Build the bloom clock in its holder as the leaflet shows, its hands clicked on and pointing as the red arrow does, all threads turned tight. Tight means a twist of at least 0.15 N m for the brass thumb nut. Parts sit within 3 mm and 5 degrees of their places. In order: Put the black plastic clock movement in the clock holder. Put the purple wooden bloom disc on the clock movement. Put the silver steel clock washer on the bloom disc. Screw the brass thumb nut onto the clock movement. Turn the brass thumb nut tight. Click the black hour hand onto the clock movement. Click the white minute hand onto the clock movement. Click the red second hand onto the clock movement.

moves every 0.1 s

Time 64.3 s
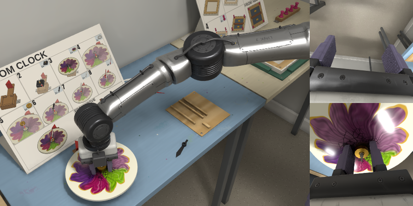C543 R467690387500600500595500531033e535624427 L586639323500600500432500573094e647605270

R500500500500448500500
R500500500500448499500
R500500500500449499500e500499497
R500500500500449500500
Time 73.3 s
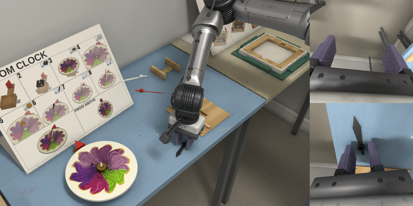C543 R527700418500600500413500549028e554615486 L586639323500600500432500573094e647604270

R500512500
hold
R500501500
hold
R500500500500500500472
hold
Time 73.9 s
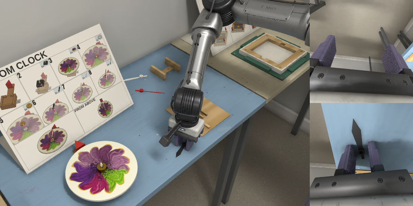C543 R527702418500600500413500549028e553616485 L586639323500600500432500573094e647604270

hold
hold
hold
hold
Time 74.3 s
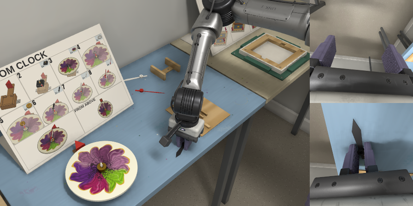C543 R527702418500600500413500549014e553616485 L586639323500600500432500573094e647604270

hold
hold
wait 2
R500490500
R499478499500501500500
